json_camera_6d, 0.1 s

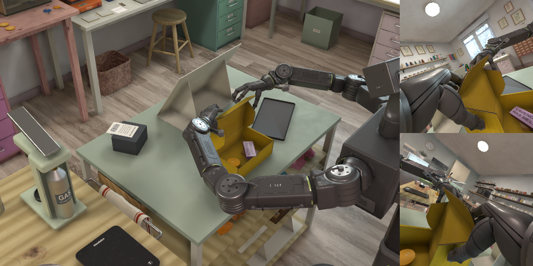R 177 -113 1770, -47 87 16, -81 -34 -48, 76, tips 15 -4 104, 17 82 106, 4 86 105, -10 86 102, -23 85 87. L 72 -42 1679, 37 31 87, -10 95 -29, 78, tips 14 5 104, 18 -85 106, 4 -86 105, -10 -86 102, -24 -85 87. Base. Camera 2027, 1 -78 -62
{"right": {"position": [0.177, -0.113, 1.770], "rotation": [0.365, 0.352, -0.862, -0.806, -0.344, -0.481], "gripper": 0.076, "thumb": [0.015, -0.004, 0.104], "index": [0.017, 0.082, 0.106], "middle": [0.004, 0.086, 0.105], "ring": [-0.010, 0.086, 0.102], "little": [-0.023, 0.085, 0.087]}, "left": {"position": [0.072, -0.042, 1.679], "rotation": [0.921, -0.020, -0.388, -0.104, 0.950, -0.294], "gripper": 0.078, "thumb": [0.014, 0.005, 0.104], "index": [0.018, -0.085, 0.106], "middle": [0.004, -0.086, 0.105], "ring": [-0.010, -0.086, 0.102], "little": [-0.024, -0.085, 0.087]}, "base": [0.000, 0.000, 0.000]}

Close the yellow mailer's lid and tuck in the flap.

{"right": {"position": [0.189, -0.098, 1.762], "rotation": [0.506, 0.333, -0.796, -0.756, -0.273, -0.595], "gripper": 0.075, "thumb": [0.016, -0.004, 0.104], "index": [0.017, 0.085, 0.105], "middle": [0.004, 0.086, 0.105], "ring": [-0.010, 0.086, 0.102], "little": [-0.023, 0.085, 0.088]}, "left": {"position": [0.089, -0.029, 1.676], "rotation": [0.878, 0.083, -0.472, -0.231, 0.936, -0.264], "gripper": 0.076, "thumb": [0.016, 0.003, 0.105], "index": [0.018, -0.085, 0.106], "middle": [0.004, -0.086, 0.105], "ring": [-0.010, -0.086, 0.102], "little": [-0.024, -0.086, 0.087]}, "base": [0.000, 0.000, 0.000]}
